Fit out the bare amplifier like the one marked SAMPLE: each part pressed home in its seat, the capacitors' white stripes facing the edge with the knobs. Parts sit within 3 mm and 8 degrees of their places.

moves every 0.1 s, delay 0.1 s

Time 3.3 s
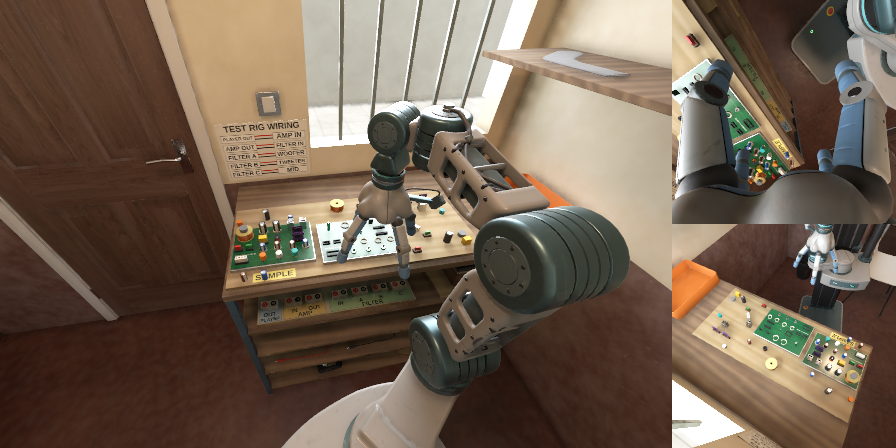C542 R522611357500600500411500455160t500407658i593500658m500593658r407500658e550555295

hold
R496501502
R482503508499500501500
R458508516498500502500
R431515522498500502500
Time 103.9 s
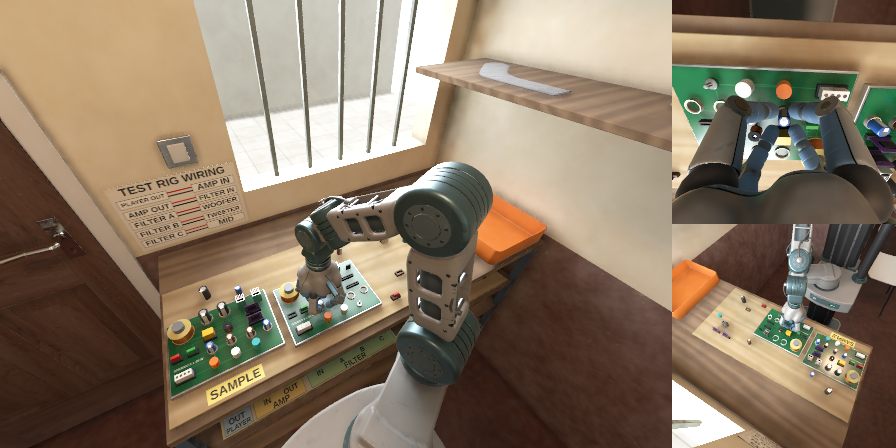C542 R488663355499600501403499526026t500477657i522500658m500523658r477500657e533555316

hold
hold
hold
R500500500
R501499502500501500500t500494500i507500500m500506500r494500501
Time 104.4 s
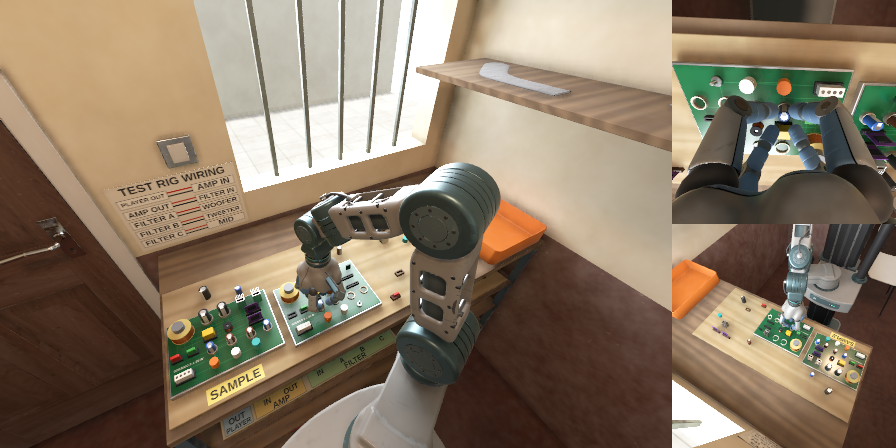C542 R488661355500600501404499526026t500477657i522500658m500523658r477500657e533555315

R505492510500505500500t500491500i510500500m500509500r491500501
R511487521500510500500
R519489539500519500500r495500500
R527496554500528500500e499508522
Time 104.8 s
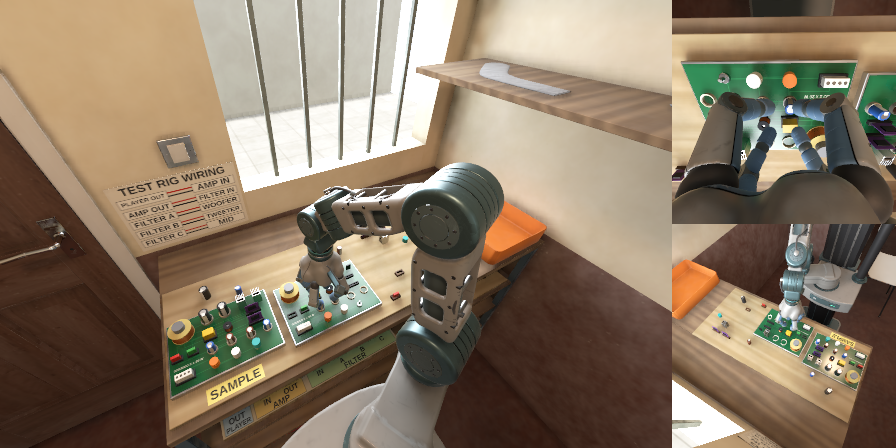C542 R490658359499600501406499533041t500470657i530500658m500529658r470500658e534555316

R531500563500532500500m500501500e499512530
R534500566500533500500
R533500566500533500500
R532501566501534500500
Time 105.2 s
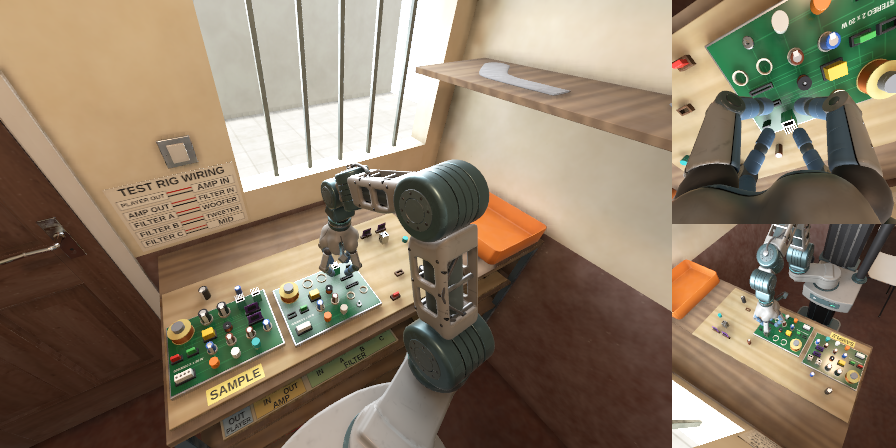C542 R504657387500600500433500574044t500468657i532500658m500532658r468500658e533561332

R533502566501534500500
R533504566501533500500
R531506565501532499500
R529507561501531499500
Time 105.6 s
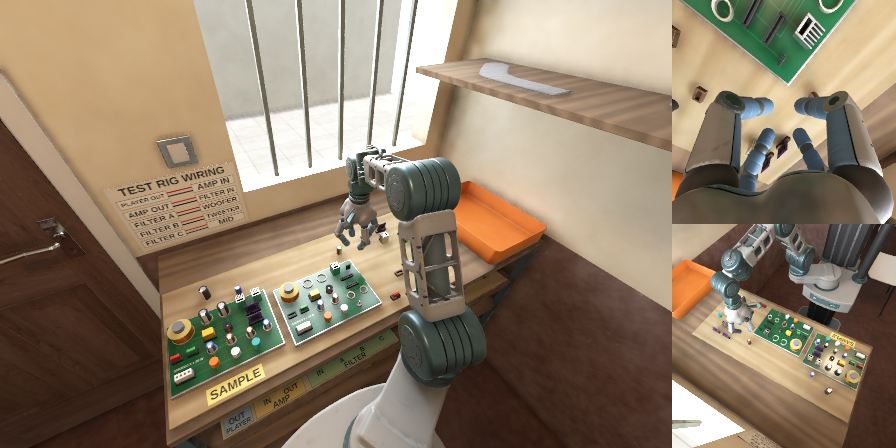C542 R519658415500600499476501597044t500468657i532500658m500532658r468500658e533571351

R522505547501524500500
R514504530501516500500
R506501514
R501500505
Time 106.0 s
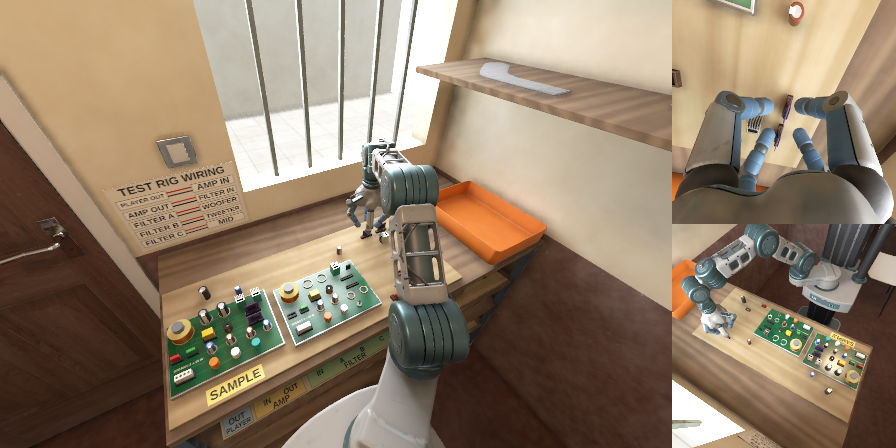C542 R527660432500600499507501600044t500468657i532500658m500532658r468500658e533580362

R499500501501500500500
R499500500
hold
R499503500t500505500i495500500m500494500r506500500
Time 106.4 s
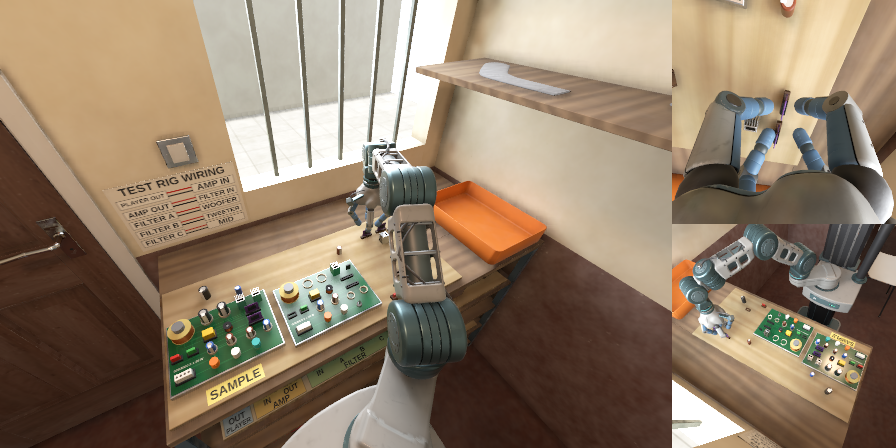C542 R527660432500600500507500600044t500468657i532500658m500532658r468500658e533580362

R499509499500498500500
R498514498t500505500i495500500m500494500
R499517499t500505500i495500500m500494500r506500500
R500516500t500505500i495500500m500494500r506500500
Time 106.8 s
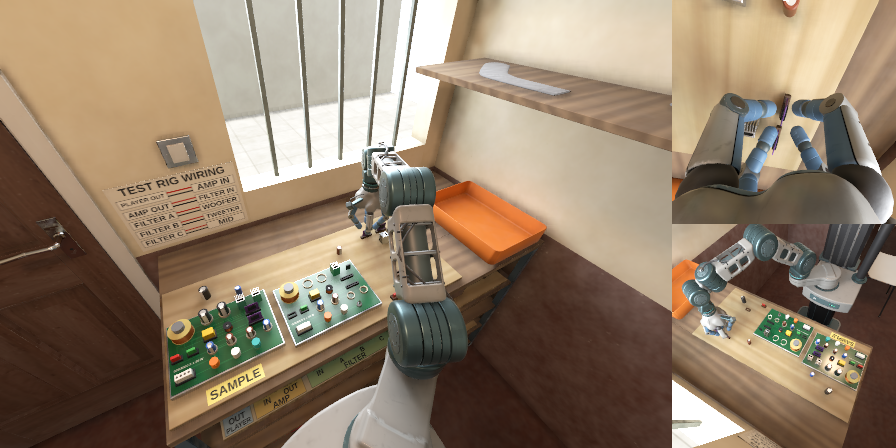C542 R527664432500600500506500600034t500473657i527500658m500526658r473500658e533580362

R500513500t500505500i495500500m500494500
R500507500t500505500i495500500m500494500r506500500
Rt500505500i495500500m500494500r506500500
Rt500505500i495500500m500494500r506500500
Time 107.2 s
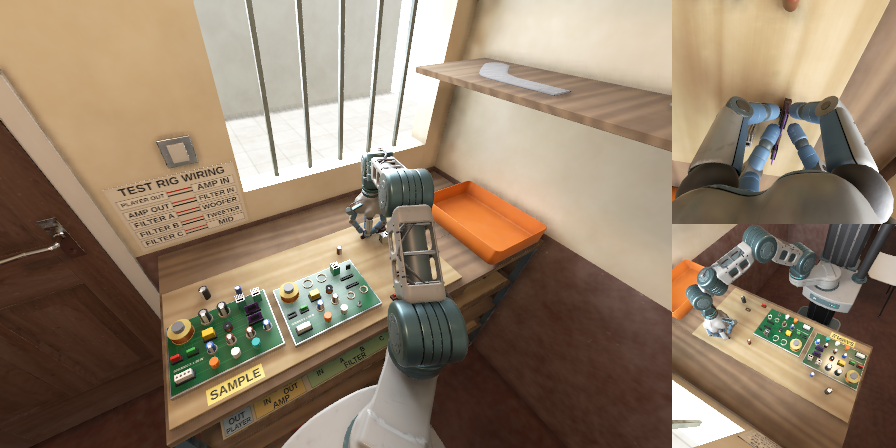C542 R527669432500600500506500600021t500479658i522500658m500519658r480500658e533582364

Rt500505500i494500500m500494500r503500500
Rt500505500i499500499m500494499r500500499
Rt500505500i500500499m500499499
Rt500505500r501500499
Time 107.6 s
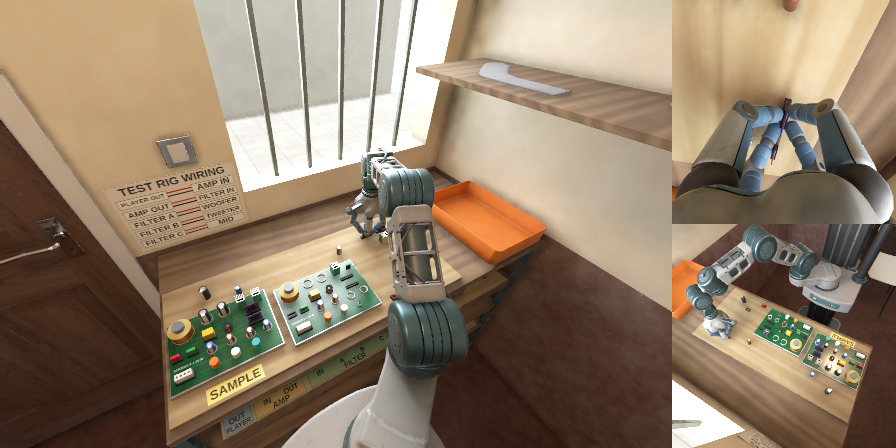C542 R527669432500600500506500600010t500486658i520500658m500515658r481500658e533582364

Rt500503498i491500497m500492496r508500497
R500493500t500508495i482500492m500482491r517500492
R500483500t500513491i474500486m500474485r525500486e502496495
R499471499t500514491i474500485m500474484r525500485e501492493
